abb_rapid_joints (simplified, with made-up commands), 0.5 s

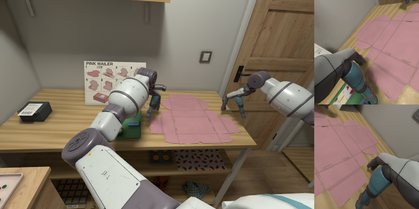R joints 84 36 -52 78 59 -80 5, 854 -231 78, -22 -12 -97, 87 42 -25, 119, tips 21 -14 152, 30 130 154, 6 130 154. L joints 84 40 -52 78 63 -79 3, 852 279 78, -23 11 -97, -88 41 26, 119, tips 22 14 152, 30 -130 154, 6 -130 154. Torso joints 470. Base. Camera 89 338 649, 82 -9 -56, -7 -100 6
T_ROB_R: MoveAbsJ [84.1,36.0,-51.7,78.5,59.5,-80.3,5.1], v10, fine, tool0;
T_ROB_R: g_MoveTo 119.0;
T_ROB_R: Set_thumb [21.4,-13.6,151.9];
T_ROB_R: Set_index [29.9,129.6,153.6];
T_ROB_R: Set_middle [5.8,130.3,154.5];
T_ROB_L: MoveAbsJ [84.5,39.7,-52.3,77.5,62.6,-79.1,2.7], v10, fine, tool0;
T_ROB_L: g_MoveTo 119.0;
T_ROB_L: Set_thumb [21.5,13.7,151.9];
T_ROB_L: Set_index [29.9,-129.6,153.6];
T_ROB_L: Set_middle [5.8,-130.1,154.5];
Set_torso [469.6];
Set_base [0.0,0.0,0.0];

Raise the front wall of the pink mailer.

T_ROB_R: MoveAbsJ [81.7,35.7,-52.2,76.9,58.4,-77.2,4.1], v100, fine, tool0;
T_ROB_R: Set_thumb [21.2,-13.5,151.9];
T_ROB_R: Set_index [30.0,129.5,153.6];
T_ROB_R: Set_middle [5.7,130.2,154.5];
T_ROB_L: MoveAbsJ [82.4,39.0,-53.4,75.6,61.7,-75.7,1.8], v100, fine, tool0;
Set_base [-0.1,-0.1,0.0];
